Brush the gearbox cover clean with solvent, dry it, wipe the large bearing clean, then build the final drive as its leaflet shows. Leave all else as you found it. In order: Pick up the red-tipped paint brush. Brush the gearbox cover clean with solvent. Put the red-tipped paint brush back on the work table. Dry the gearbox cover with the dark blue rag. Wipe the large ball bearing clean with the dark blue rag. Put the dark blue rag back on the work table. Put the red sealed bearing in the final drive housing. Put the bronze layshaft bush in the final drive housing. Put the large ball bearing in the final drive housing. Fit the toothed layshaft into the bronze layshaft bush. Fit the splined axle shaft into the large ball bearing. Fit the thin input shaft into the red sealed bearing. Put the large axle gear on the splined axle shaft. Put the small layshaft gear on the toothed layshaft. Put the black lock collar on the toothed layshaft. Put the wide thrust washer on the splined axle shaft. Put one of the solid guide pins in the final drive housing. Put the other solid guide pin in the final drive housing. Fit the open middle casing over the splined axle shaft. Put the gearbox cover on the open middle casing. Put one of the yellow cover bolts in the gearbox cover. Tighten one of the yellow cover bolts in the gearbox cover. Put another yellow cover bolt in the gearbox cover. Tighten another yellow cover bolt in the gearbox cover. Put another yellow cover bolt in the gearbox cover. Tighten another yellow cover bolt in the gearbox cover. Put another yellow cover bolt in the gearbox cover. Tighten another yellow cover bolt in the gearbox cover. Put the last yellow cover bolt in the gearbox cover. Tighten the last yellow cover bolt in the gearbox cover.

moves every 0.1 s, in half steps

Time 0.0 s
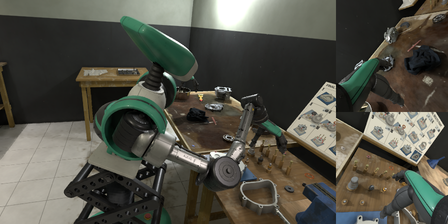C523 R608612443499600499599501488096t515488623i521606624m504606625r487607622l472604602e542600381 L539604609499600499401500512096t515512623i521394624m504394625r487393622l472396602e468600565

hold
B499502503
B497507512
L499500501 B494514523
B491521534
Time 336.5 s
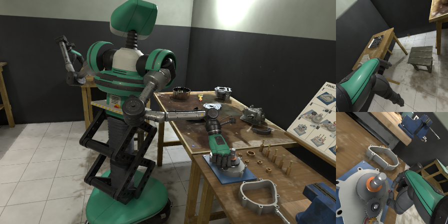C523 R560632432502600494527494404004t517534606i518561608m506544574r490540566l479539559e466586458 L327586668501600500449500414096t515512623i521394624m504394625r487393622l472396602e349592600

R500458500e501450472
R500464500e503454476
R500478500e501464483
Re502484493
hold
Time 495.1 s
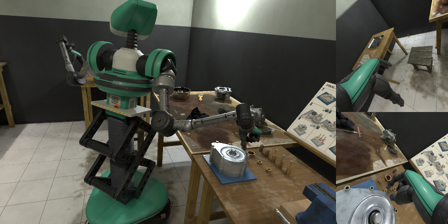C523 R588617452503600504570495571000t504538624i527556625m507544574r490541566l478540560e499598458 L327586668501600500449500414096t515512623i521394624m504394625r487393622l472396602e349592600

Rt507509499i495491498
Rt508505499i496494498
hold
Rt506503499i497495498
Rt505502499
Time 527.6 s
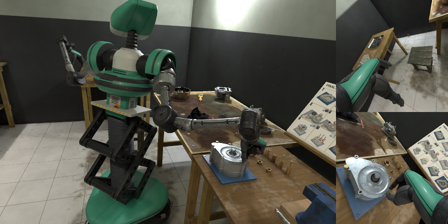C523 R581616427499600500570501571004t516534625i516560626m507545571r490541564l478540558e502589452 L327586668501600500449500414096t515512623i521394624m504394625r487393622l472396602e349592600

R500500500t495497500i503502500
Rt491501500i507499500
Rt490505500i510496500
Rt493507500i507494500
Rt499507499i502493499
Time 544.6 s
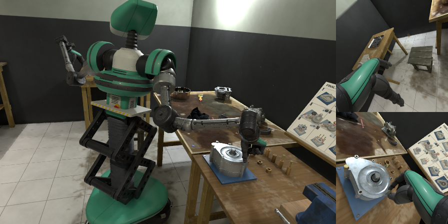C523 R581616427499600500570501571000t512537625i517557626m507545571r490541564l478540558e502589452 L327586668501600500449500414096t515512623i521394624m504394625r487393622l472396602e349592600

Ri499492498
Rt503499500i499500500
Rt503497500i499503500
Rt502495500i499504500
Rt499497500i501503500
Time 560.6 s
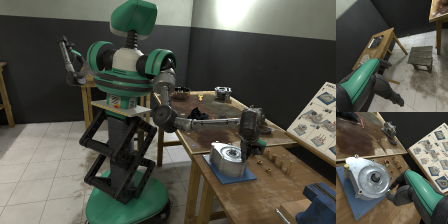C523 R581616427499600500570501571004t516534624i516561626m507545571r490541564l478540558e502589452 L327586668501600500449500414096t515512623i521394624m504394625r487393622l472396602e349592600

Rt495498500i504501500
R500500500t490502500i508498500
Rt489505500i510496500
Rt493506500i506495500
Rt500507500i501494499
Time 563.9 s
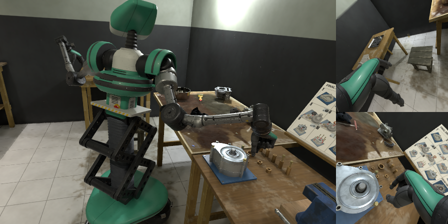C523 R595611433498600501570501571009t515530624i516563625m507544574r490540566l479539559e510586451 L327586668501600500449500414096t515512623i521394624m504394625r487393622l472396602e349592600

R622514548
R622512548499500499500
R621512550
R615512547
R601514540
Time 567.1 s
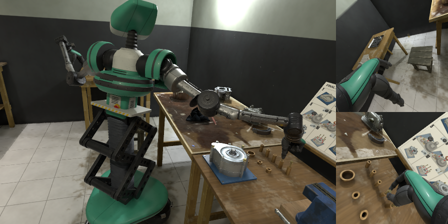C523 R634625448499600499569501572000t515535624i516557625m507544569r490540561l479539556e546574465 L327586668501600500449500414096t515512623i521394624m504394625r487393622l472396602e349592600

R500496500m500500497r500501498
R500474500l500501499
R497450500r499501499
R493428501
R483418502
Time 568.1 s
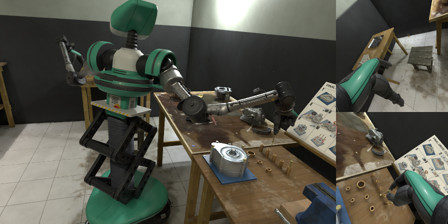C523 R616595451501600499570500572000t516535624i516556625m507544565r490542558l478541553e528580454 L327586668501600500449500414096t515512623i521394624m504394625r487393622l472396602e349592600

R378494524501500499500t501510497i502491497m500501498r500501498l500501498
R377502522501500499500
R380504523501500499500i501491497m500500499r500501499e387532495
R387512521i501490496e388522499
R400518518501500501500
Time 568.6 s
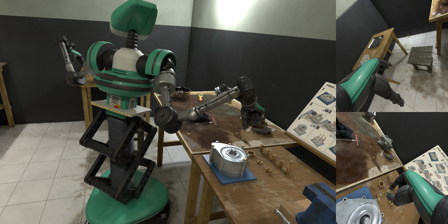C523 R585595456505600498570498571000t516536624i516556625m507545563r490543556l478542551e500592453 L327586668501600500449500414096t515512623i521394624m504394625r487393622l472396602e349592600

R429526514
R457530509
R481522506503498500500t500505498
Rt499499502i499502503m499498511r500497510l501497509
hold
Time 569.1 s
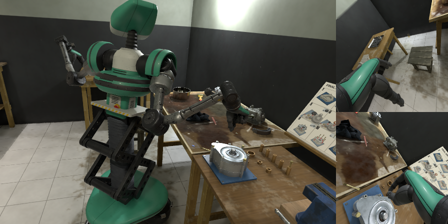C523 R574600459505600499570498571000t516540623i517552624m507544566r490542558l478541553e490597457 L327586668501600500449500414096t515512623i521394624m504394625r487393622l472396602e349592600

Rt499501501i500499501
R500500500500500500500t500502500
Rt499494502i499508502
Rt500480503i498524503
Rt500464502i498543500
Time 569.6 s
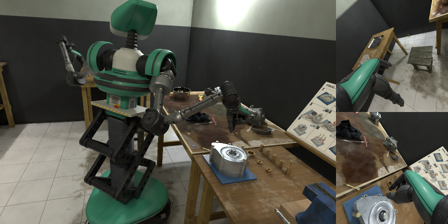C523 R574600459505600499570498572005t515532626i515562628m506543574r490540566l479539560e490597457 L327586668501600500449500414096t515512623i521394624m504394625r487393622l472396602e349592600

Rt501459498i500542497
Rt500468495
Rt500482496i501514496
Ri500506498
hold
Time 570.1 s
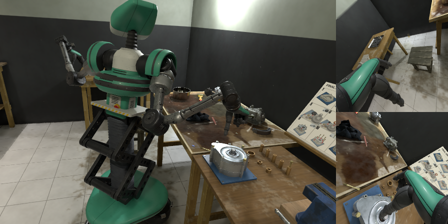C523 R574600459505600499570497572069t515489623i515602625m506543574r490540566l479539560e490597457 L327586668501600500449500414096t515512623i521394624m504394625r487393622l472396602e349592600

hold
R485514516500496500500t500505501i500496501
R466532534500492503500t500510501i500490501
R447552551501488504500t500513501i500488500
R436564563501484507500t500511499
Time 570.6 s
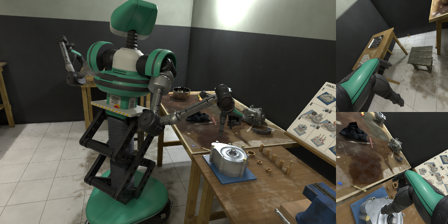C523 R568607465503600499566499575055t515498624i515592626m506543574r490540566l479539560e483600462 L327586668501600500449500414096t515512623i521394624m504394625r487393622l472396602e349592600

R433574566501484507500t500510493i500492490e446548571
R440582559501486504500t500512485i500489483e468570602
R461590541501490504500t501510484i501490484e490572614
R482594519t501509489i501490491e508558604
R494578505t501511495i501490498e512538578
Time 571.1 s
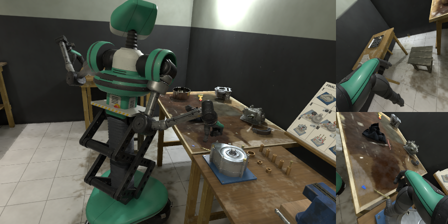C523 R555629477500600500558500581029t516516608i516576608m506543574r490540566l479539560e476615486 L327586668501600500449500414096t515512623i521394624m504394625r487393622l472396602e349592600

R499556501t501510498i502489500e510524553
R500528500t501511499i501490500e507512526
Ri501495500
Ri500497500
Rt500499500
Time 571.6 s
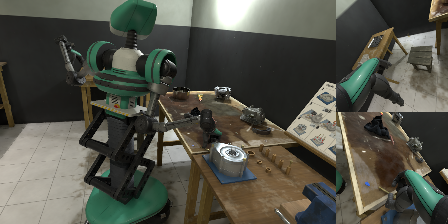C523 R555637478499600500558501581009t517530606i518564608m506543574r490540566l479539560e478619493 L327586668501600500449500414096t515512623i521394624m504394625r487393622l472396602e349592600

Rt500499499i501493497m500500499r500500499l500500498
Rt500499500i500499500m500501500r500501500l500500499
Rt500501500i500498500r500501500
Rt501507498i501495498m500500498r500500498l500500499e480484475
Rt500501500i500501500m500500501r500499500l500500501e461468449
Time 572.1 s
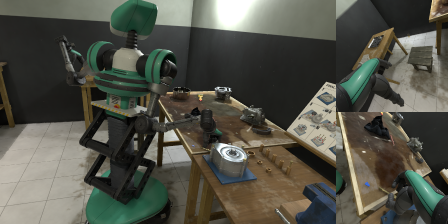C523 R555636478499600500558501582006t518531606i518560607m506544573r490541565l478539559e476617491 L327586668501600500449500414096t515512623i521394624m504394625r487393622l472396602e349592600

R500500500t500501501e453456437
R500500500501500499500e456450437
Re459444437
R500500500e465440437
Re472436439
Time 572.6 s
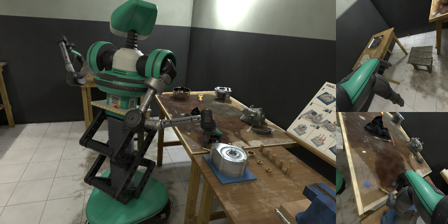C523 R555637478499600500558501582006t518532607i518562607m506544575r490540566l478539560e466604475 L327586668501600500449500414096t515512623i521394624m504394625r487393622l472396602e349592600

Re477432442
R500498500e480428445
Re487424447
Re494422449
R500500500e499420452
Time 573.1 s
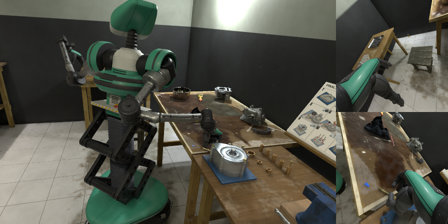C523 R555636478499600500558501581006t518532607i518562607m506544575r490540566l478539560e461585460 L327586668501600500449500414096t515512623i521394624m504394625r487393622l472396602e349592600

R501502501e505424458
R501514501e505456476
R500526500501498499500e508482488
R500532500e507494493
R501526501e507494493
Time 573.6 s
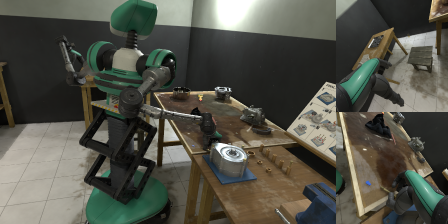C523 R555641478499600500557500582006t518532607i518562607m506544575r490540566l478539560e463574453 L327586668501600500449500414096t515512623i521394624m504394625r487393622l472396602e349592600

Re504496496
R500504500
hold
hold
R500500500
R500504500e502492496
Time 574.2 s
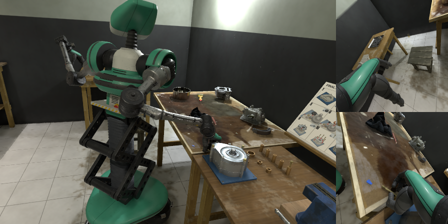C523 R555643478500600500557500582006t518532607i518562607m506544575r490540566l478539560e464574453 L327586668501600500449500414096t515512623i521394624m504394625r487393622l472396602e349592600

R500508500e507490493
R500510500e507490493
R500500500e500500500
Re498508504
Rt500499500
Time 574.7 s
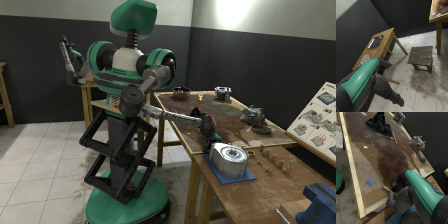C523 R555644478500600500557500582006t518532606i518562607m506544575r490540566l478539560e464572452 L327586668501600500449500414096t515512623i521394624m504394625r487393622l472396602e349592600

hold
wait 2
Rt500503500i500497500
Rt500505500i500496500
Ri500496500
Ri500496500
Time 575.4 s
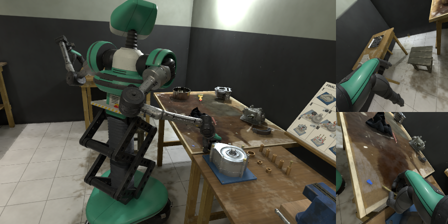C523 R555644478500600500557500582001t518535606i518559607m506544574r490540566l478539560e464573452 L327586668501600500449500414096t515512623i521394624m504394625r487393622l472396602e349592600

Ri501496500
Rt500501500i501496500
R499502499t500502500i500496500
Rt500503500i500496500
Rt500503500i500496500
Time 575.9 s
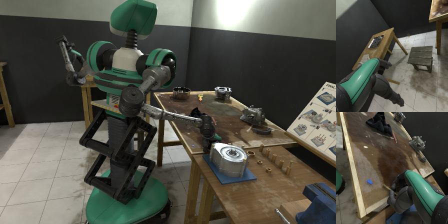C523 R555644478500600500557500582000t518538606i519554607m506544574r490540566l478539560e464573452 L327586668501600500449500414096t515512623i521394624m504394625r487393622l472396602e349592600

Rt500504500
R501502499t500501499i500499499m500500499l501500499
Rt501502498i501497498m500500497r500500498l501500497
Rr500500497
Rt500503498m500500497r500500497l501500497
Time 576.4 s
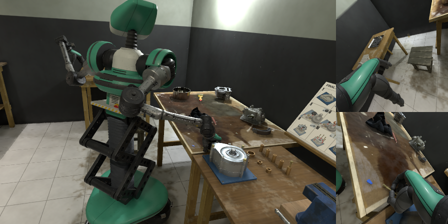C523 R555644478500600500557500582000t518538606i519553607m506544572r490540564l479539557e464573452 L327586668501600500449500414096t515512623i521394624m504394625r487393622l472396602e349592600

R500500500m500500497r500500497l501500497
Rm500500497r500500497
Rm500500497r500500497l500500498
hold
R500498500m500500497r500501498l500501499
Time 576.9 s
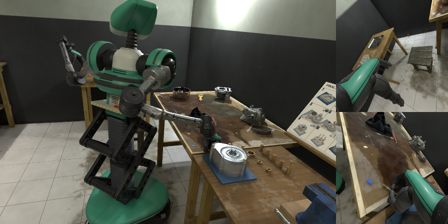C523 R555644478500600500557500582000t518539606i520553607m506544567r490539560l479539554e464573452 L327586668501600500449500414096t515512623i521394624m504394625r487393622l472396602e349592600

R500492500e504490496
R500486500e502488496
R503484506m500501499r499501499l500501499e501496499
R515486522e507504496
R525492539e521524497
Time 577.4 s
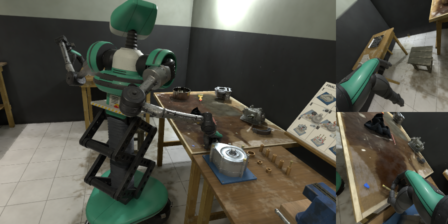C523 R557641481500600500557500582000t518539606i520553607m506545565r490541558l478541553e465571452 L327586668501600500449500414096t515512623i521394624m504394625r487393622l472396602e349592600

R531496552i500496498r500502499e522548507
R534498555e529568517
R535498557e533564516
R537498556
R535498557
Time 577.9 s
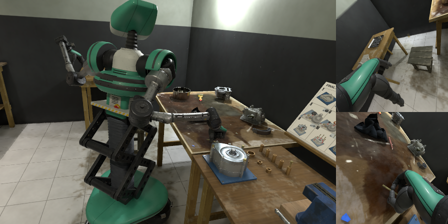C523 R566640495499600500557500582000t517539606i519553607m506545565r490543557l478541552e474585454 L327586668501600500449500414096t515512623i521394624m504394625r487393622l472396602e349592600

R535498557
R535498557
R537498558
R535500557
R533502551
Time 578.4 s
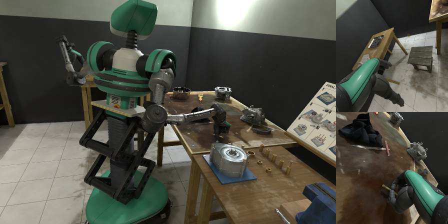C523 R576640511499600500557501582000t517539606i519553607m506545565r490543557l478541552e488590453 L327586668501600500449500414096t515512623i521394624m504394625r487393622l472396602e349592600

R524508538
R513514523
R505510509
hold
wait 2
R500502500
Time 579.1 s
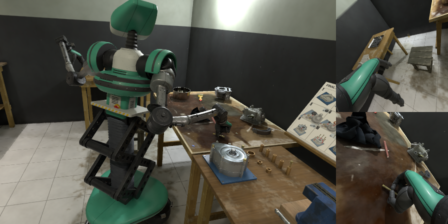C523 R579642515500600500557500582000t517539606i519553607m506545565r490543557l478541552e493593454 L327586668501600500449500414096t515512623i521394624m504394625r487393622l472396602e349592600

R500506500
R500508500 L500500500
R500508500
R499508501
R500498500t501502500
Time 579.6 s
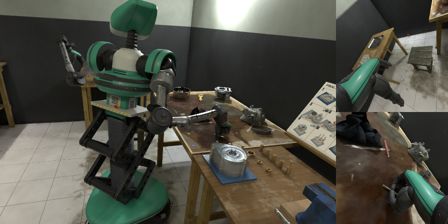C523 R579644515500600500557500582000t517539605i519553607m506545565r490543557l478541552e493593454 L327586668501600500449500414096t515512623i521394624m504394625r487393622l472396602e349592600

hold
hold
hold
hold
hold
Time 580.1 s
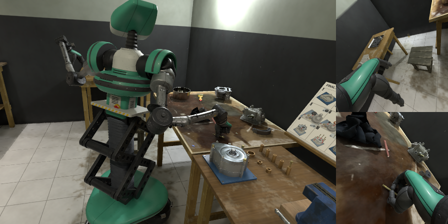C523 R579643515500600500557500582000t518538606i519553607m506545565r490543557l478541552e493593454 L327586668501600500449500414096t515512623i521394624m504394625r487393622l472396602e349592600

Rt500501500i500498499
Rt499500500i500499500
Rt500499500i500501500
Rt500498500i500502500
Rt501497500i500503500
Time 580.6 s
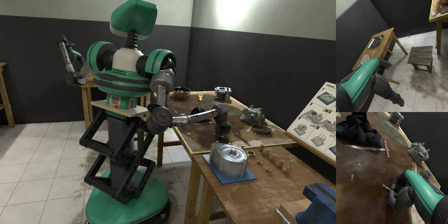C523 R579643515500600500557500582000t518537606i519554608m506545565r490543557l478541552e494593454 L327586668501600500449500414096t515512623i521394624m504394625r487393622l472396602e349592600

Rt500496500i499504500
Rt500494500i499508500m500500502r500499504l500500503
Rt500496500m500497505l500499503
Rm500498505r500500504
Rm500500506r500500503l500500502
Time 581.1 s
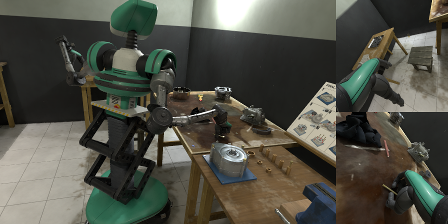C523 R579643515500600500557500582006t518531606i518562608m506542569r490542561l478540555e493593454 L327586668501600500449500414096t515512623i521394624m504394625r487393622l472396602e349592600

Rm500501505l500500502
Rr500500502
Rr500500502l500500502
hold
Rr500499501l501500501
R499486499r500499501
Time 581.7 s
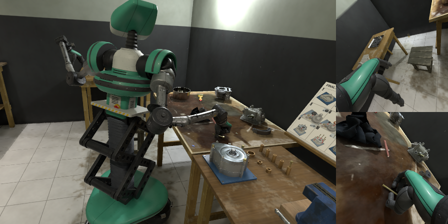C523 R579643515500600500557500582007t518531606i518563608m506543574r490541565l478540558e493593454 L327586668501600500449500414096t515512623i521394624m504394625r487393622l472396602e349592600

R499464499l501499501
R500448500r500499501
R500448500
R500464500
R500482500
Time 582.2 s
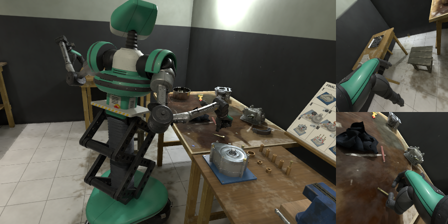C523 R578633515500600500557500582007t518531606i518563608m506543574r490540566l479539559e494590453 L327586668501600500449500414096t515512623i521394624m504394625r487393622l472396602e349592600

hold
R500500500
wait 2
Rt500500501
Rt500497505i499504506
Rt500486514i497517515
